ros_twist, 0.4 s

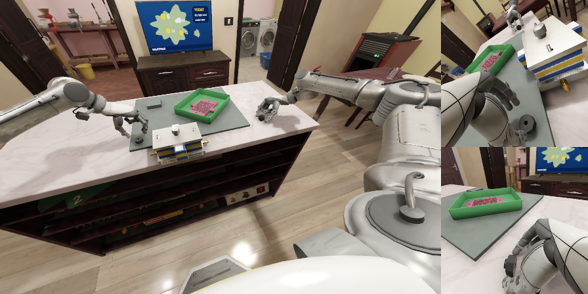R 681 -443 20, -17 58 -80, 96 28 0, 27, tips 14 21 134, 17 80 135, 7 47 80, -11 43 71. L 696 158 64, 0 0 -100, -31 95 0, 45, tips 14 -20 134, 25 -81 135, 6 -82 135, -11 -43 72. Base. Head -19 46. Camera 133 -27 468, 66 -22 -72, -32 -95 0

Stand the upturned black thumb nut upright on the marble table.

right_twist: {linear: {x: 0.000, y: 0.000, z: 0.000}, angular: {x: 0.00, y: 0.00, z: 0.00}}
right_gripper: {position: 0.020}
right_thumb: {thumb_x: 0.003, thumb_y: 0.014, thumb_z: 0.000}
right_index: {index_x: 0.000, index_y: -0.010, index_z: 0.000}
right_middle: {middle_x: 0.000, middle_y: 0.000, middle_z: 0.000}
right_ring: {ring_x: 0.000, ring_y: 0.000, ring_z: 0.000}
left_twist: {linear: {x: 0.000, y: 0.000, z: 0.000}, angular: {x: 0.00, y: 0.00, z: 0.00}}
left_gripper: {position: 0.045}
left_thumb: {thumb_x: 0.000, thumb_y: 0.000, thumb_z: 0.000}
left_index: {index_x: 0.000, index_y: 0.000, index_z: 0.000}
left_middle: {middle_x: 0.000, middle_y: 0.000, middle_z: 0.000}
left_ring: {ring_x: 0.000, ring_y: 0.000, ring_z: 0.000}
cmd_vel: {linear: {x: 0.000, y: 0.000}, angular: {z: 0.000}}
head: {pan: 0.00, tilt: 0.00}
